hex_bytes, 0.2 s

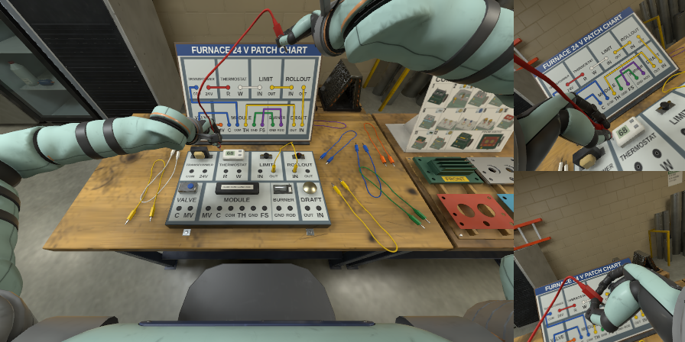R 47 128 418, -77 47 44, 49 0 87, 3, tips 16 28 91, 17 48 91, 5 38 53. L -121 383 388, 26 96 14, 3 13 -99, 2, tips 11 -30 104, 19 -41 104, 6 -49 105. Base. Head 0 49. Camera 569, 0 81 58, 100 0 0

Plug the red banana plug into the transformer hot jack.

64585B95E800800800FE880080080080080080080080080062D8817A47D37B1819FFF80B8087F3800800800800800800800800800800800
